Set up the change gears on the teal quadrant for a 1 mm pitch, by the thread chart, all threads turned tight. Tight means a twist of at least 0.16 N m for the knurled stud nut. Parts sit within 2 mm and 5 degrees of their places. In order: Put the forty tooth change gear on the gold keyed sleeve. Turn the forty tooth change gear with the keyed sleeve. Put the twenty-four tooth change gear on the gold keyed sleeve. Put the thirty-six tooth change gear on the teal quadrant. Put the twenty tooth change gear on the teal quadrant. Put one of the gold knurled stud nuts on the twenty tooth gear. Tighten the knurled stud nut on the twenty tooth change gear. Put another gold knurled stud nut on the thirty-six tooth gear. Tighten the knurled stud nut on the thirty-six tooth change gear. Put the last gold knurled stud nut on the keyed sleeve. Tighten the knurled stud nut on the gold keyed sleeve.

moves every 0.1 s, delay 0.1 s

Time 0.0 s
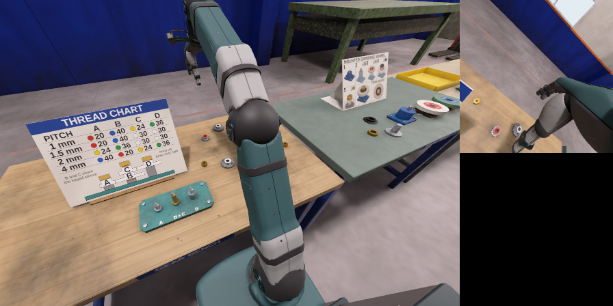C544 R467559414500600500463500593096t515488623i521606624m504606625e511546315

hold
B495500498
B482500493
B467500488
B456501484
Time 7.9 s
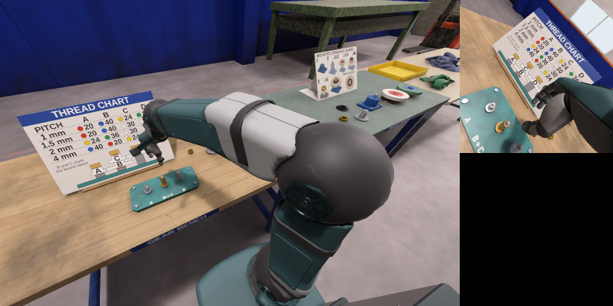C544 R436606349500600500426500567045t515517624i521577625m504577625e524532275

R498529489500498500500
R498536491500498500500
R498540494
R498537497
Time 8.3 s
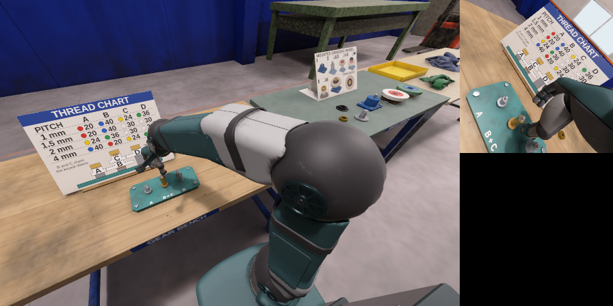C544 R436620346500600500424500565050t515514624i521579625m504579625e521533277

R499530499
R500520500
R499513501
R497506503
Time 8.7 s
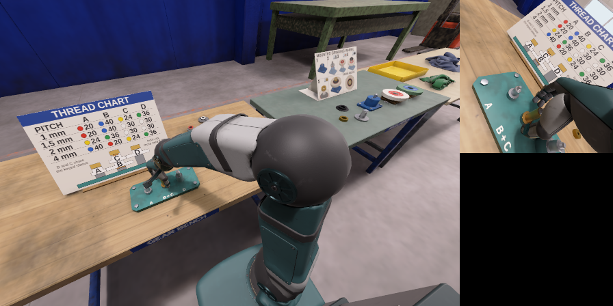C544 R435631345500600500424500565050t515514624i521579625m504579625e517533281

R495502505
hold
hold
R500500501t500503500
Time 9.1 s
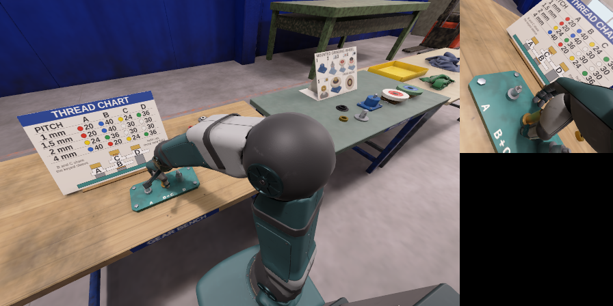C544 R434632347500600500424500565052t515512624i521579625m504579625e516534282

R501500502
Rt500504500
hold
R503500498t500504500
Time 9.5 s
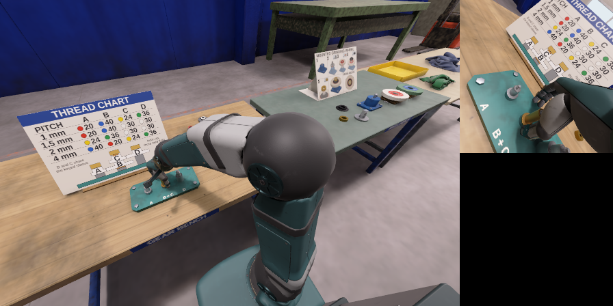C544 R434632347500600500424500565052t515512624i521579625m504579625e516534282

R506499497t500504500
R505493497t500504500
R502485499t500500501
R501476499t500498500
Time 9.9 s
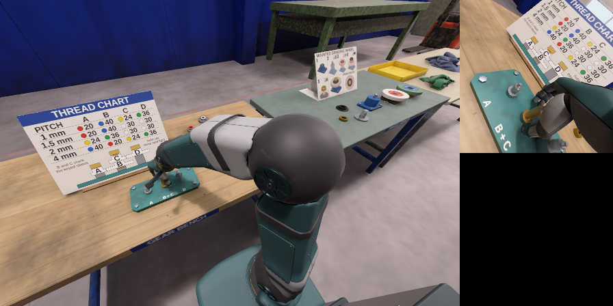C544 R436631346500600500424500565048t515516624i521579625m504579625e518533280

R501469500t500503500i500495500m500495500
R501463502500501500500t500508499m500498500
R501460505t500504500m500496500
R501465508500502500500t501509498i500494499m500497499
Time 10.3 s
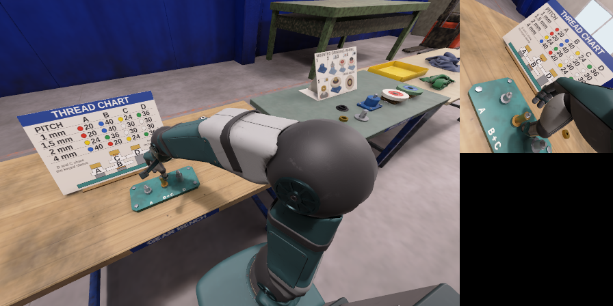C544 R436616346500600500425500566040t515520624i521575625m504576625e524532275

R502472510t500498500i500499500m500498500
R501481509500502500500i500501500
R501488507
R501495504
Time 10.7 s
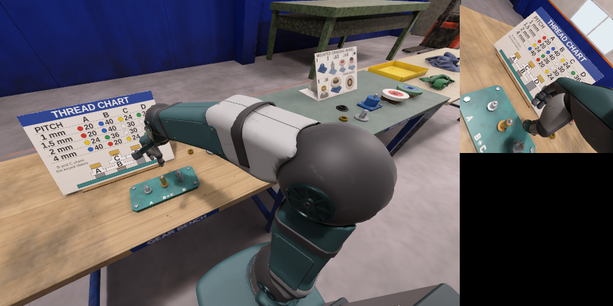C544 R437605350500600500426500568039t515520624i521573625m504574625e524532275

hold
R500500500
R500500500
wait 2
R507501506500502500500
R515502512500505500500
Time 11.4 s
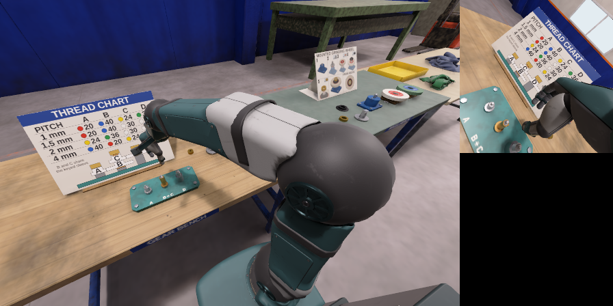C544 R437604351500600500427500568040t515519624i521574625m504574625e525532275

R524502519499507500500
R532503526500510500500
R538503531500511500500
R542503534500512499500
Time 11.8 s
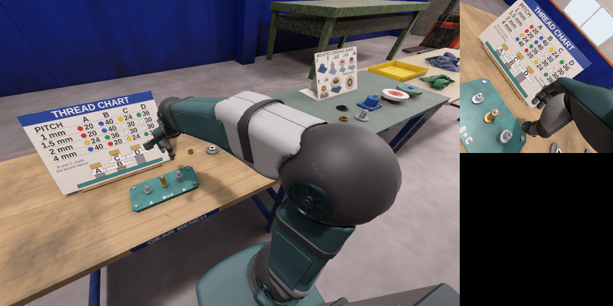C544 R448605360499600500436500577040t515519624i521574625m504574625e526532275

R543504535500513499500
R544504535501513500500
R544504535501512500500
R545504535500512499500
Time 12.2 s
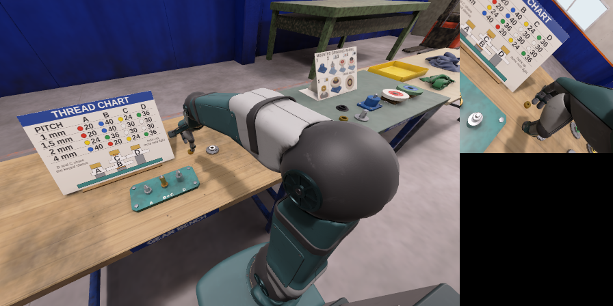C544 R466607374499600500452500588040t515519624i521574625m504574625e526532277

R545504536500512499500
R545504535501512500500
R545504534501511500500
R545503535500511499500
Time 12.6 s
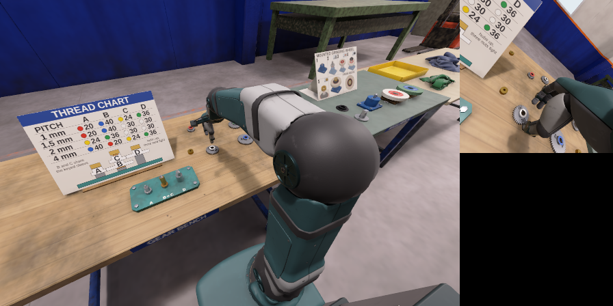C544 R484609388499600500468500595040t515519624i521574625m504574625e525533283

R545504535500511499500
R545505535501510500500
R544505534501510500500
R543508533501509500500
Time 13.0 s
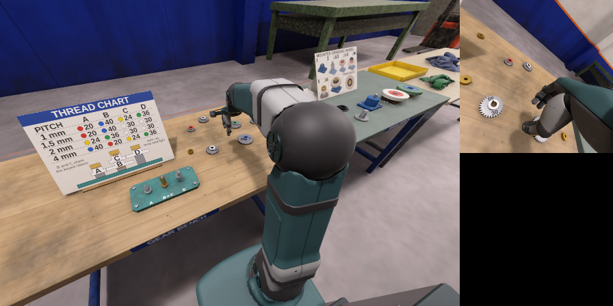C544 R502611403500600499484500599040t515519624i521574625m504574625e525535293

R540518530501508499500
R535528526501507499500
R525534518500505500500
R514535510
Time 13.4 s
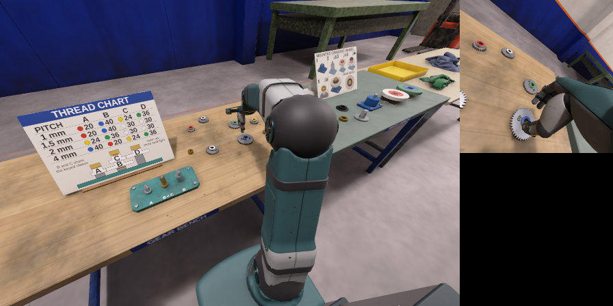C544 R517620415500600500495500600040t515519624i521574625m504574625e527539304

R507527504
R503517502501500500500
R502509500
hold
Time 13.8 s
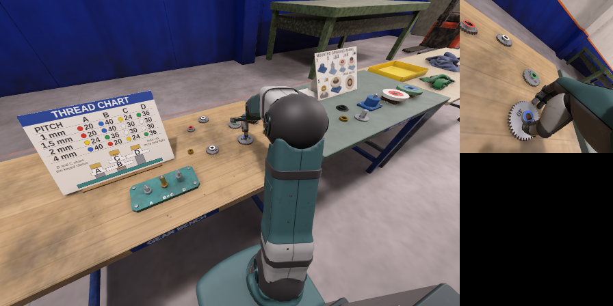C544 R519630417500600500497500600040t515519624i521574625m504574625e527541308

hold
hold
hold
R502504501500500500500t500503500i500499500
R504509502500501500500t501511498i500494499m500497499
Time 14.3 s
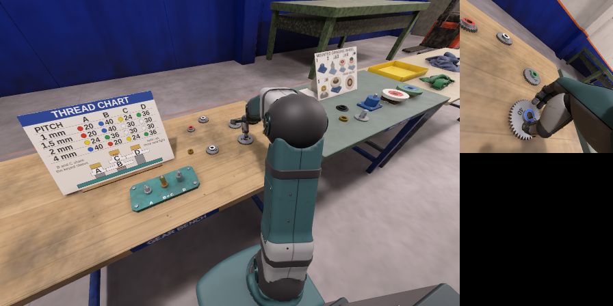C544 R520631417500600500497500600040t515519624i521574625m504574625e527541309

R503511501t500504500i500498500m500499500
R501509500t501510498i500494499m500496499
R501506500t499501501i500497501m500496501
Rt499496501
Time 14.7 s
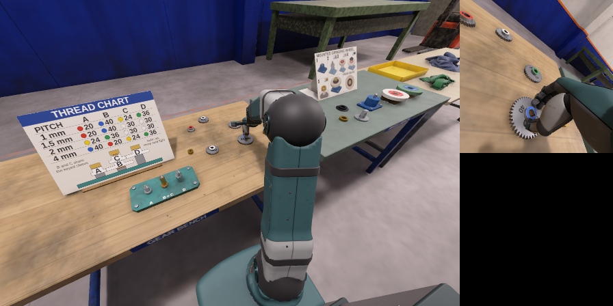C544 R521635417500600500498500600027t516527623i521569625m504571624e527542310

R500502500i500498501m500496501
Rt500509498i500495499m500497499
Rt501520495i499489497m500495498
Rt502527492i499484495m500493497
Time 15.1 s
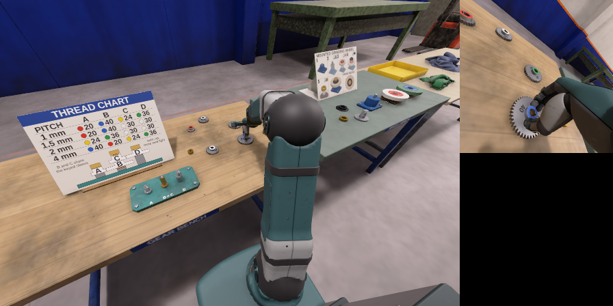C544 R521635417500600500498500600022t515528624i521566625m504566624e527542310

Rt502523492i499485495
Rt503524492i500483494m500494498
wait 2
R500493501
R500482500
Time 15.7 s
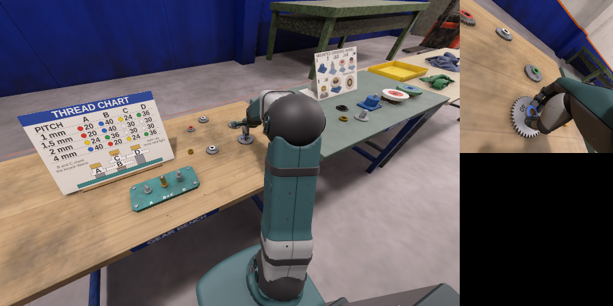C544 R521635417500600500498500600020t515530624i522565625m504563624e527541310

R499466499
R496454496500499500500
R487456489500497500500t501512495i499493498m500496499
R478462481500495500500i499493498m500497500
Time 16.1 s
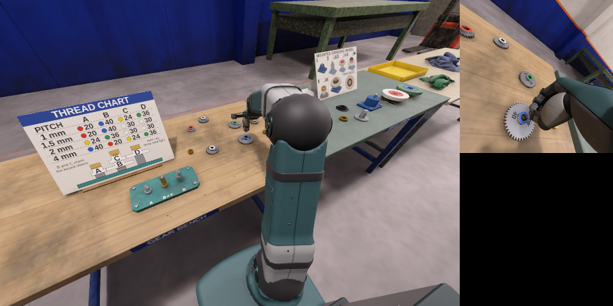C544 R519619416500600500496500600000t516546619i521555622m504559622e527538302

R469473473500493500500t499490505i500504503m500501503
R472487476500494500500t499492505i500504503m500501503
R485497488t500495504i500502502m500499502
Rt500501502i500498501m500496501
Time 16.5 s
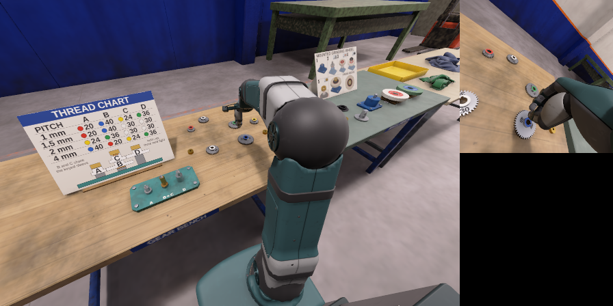C544 R509610407500600501488499599004t515539624i521558625m504558625e526535293

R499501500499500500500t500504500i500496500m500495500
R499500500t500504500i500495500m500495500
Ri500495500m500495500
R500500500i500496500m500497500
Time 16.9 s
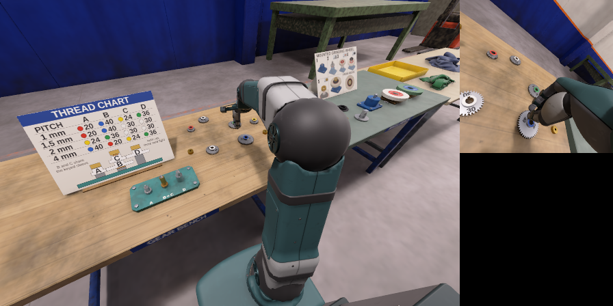C544 R508610406500600500488500599000t515542624i521554626m504553625e526535293

R495499496500499500500t500496501i500501501m500504501
R488499490500497500500t500485501i500514501m500517501
R479499483500495500500t501479500i500522500m500521500
R471498477500493500500t500477499i500522499m500521499
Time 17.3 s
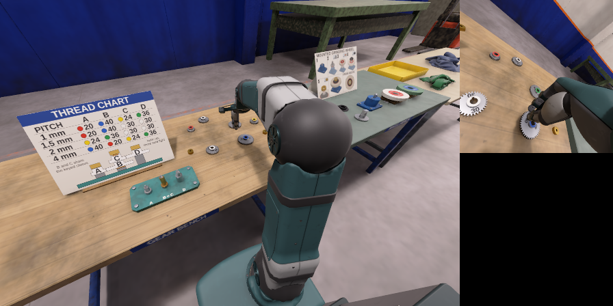C544 R505610403500600500485500599013t515533626i521561627m504562626e525534290

R465497473500492500500m500514499
R461496470500490500500t500492499
R459496469500490500500
R458497469499489500500
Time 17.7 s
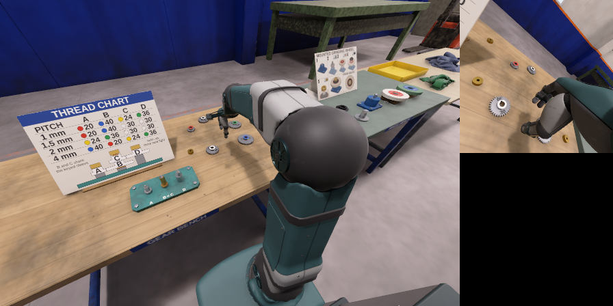C544 R490608391500600501471499596049t515515624i521578626m504579625e525533281

R457497468499489500500
R457497468500489501500
R457497467500489501500
R456496467499488500500
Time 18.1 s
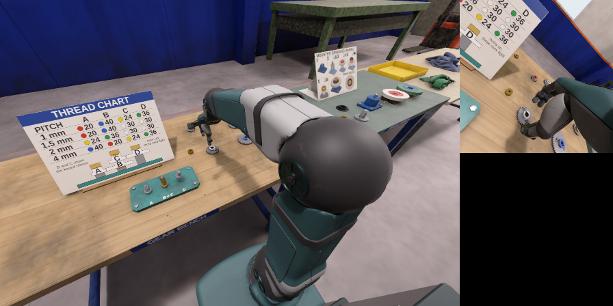C544 R473607378500600501456499590050t515514624i521579626m504580625e526532276

R456497467499488500500
R457497467499488500500
R457497467500488500500
R457497467500488501500
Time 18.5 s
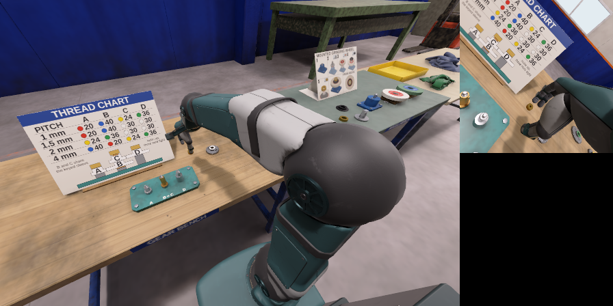C544 R457606366501600500442500581050t515514624i521579626m504580625e526532274

R461497470500489501500
R466497474499491500500
R474498480499493500500
R482499486500496501500
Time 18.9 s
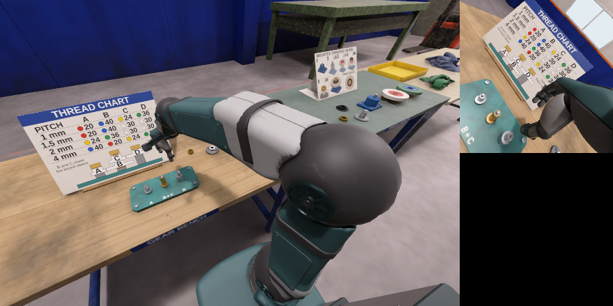C544 R440604353501600500428500570050t515514624i521579626m504580625e524532275

R490499491500498501500
hold
hold
hold
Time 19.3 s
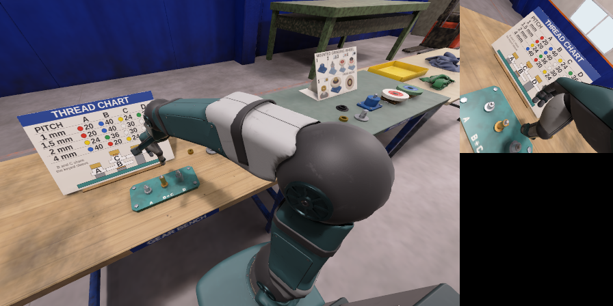C544 R437604351500600500426500568050t515514624i521579626m504580625e524532275

hold
R499506497500499500500
R498514493
R498522490500498500500
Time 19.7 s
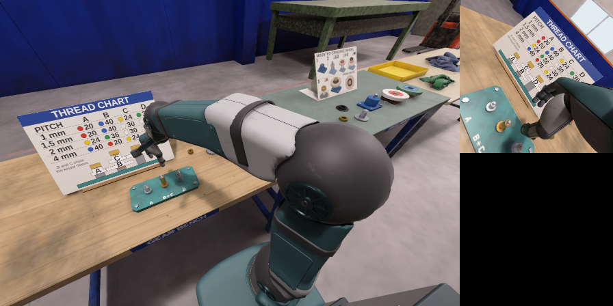C544 R436607349500600500426500567050t515514624i521579626m504580625e524532275

R497529488500497500500
R497536490
R497539493500499500500
R498536497500499500500
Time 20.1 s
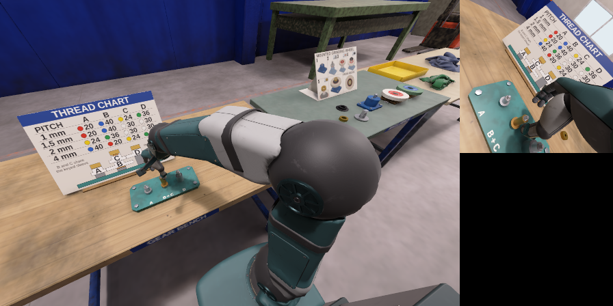C544 R435622345500600500424500565050t515514624i521579626m504580625e521533277

R499530500
R499521500
R499513500
R497506503
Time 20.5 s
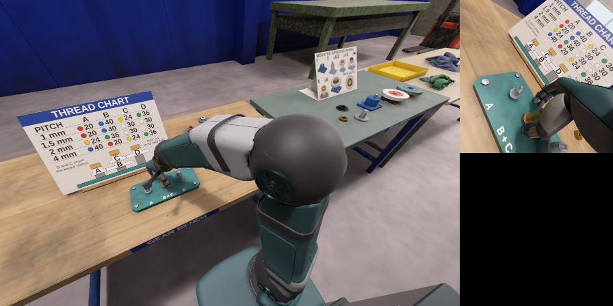C544 R435632345500600500423500564050t515514624i521579626m504580625e517533281

R496502505
R497500504
hold
R500500501t500503500
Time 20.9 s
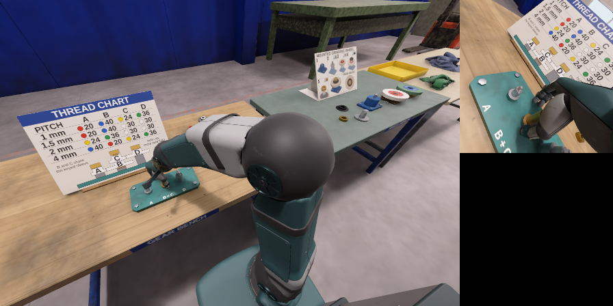C544 R434632346500600500423500564052t515512624i521579626m504580625e516534282

R501500502500501500500
Rt500504500
Rt499505500
R503500498
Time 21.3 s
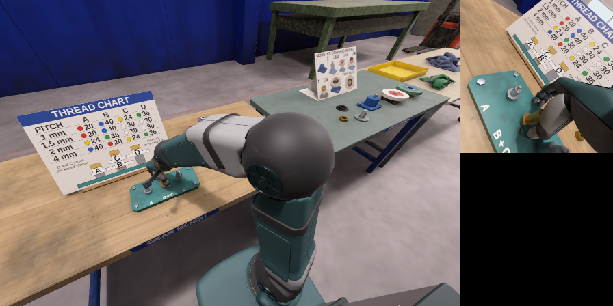C544 R434632347500600500424500565052t515512624i521579626m504580625e516534282

R505499496t499506500
R504493497
R502485499t501500500
R501476499t501498500
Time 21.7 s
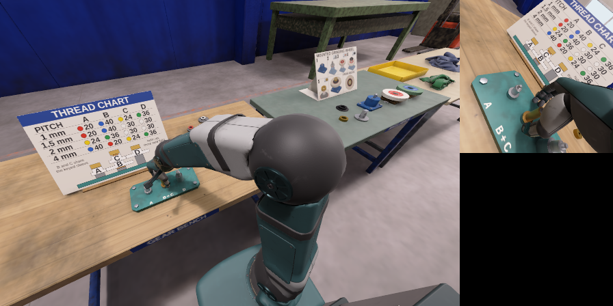C544 R436629346500600500424500565047t515517624i521579626m504580625e519533280

R501469500t500503500i500496500m500495500
R502463502t500506499i500495499m500498499
R502461505500501500500t500503500m500496500
R501465508500502500500t501507499i500494499m500497500
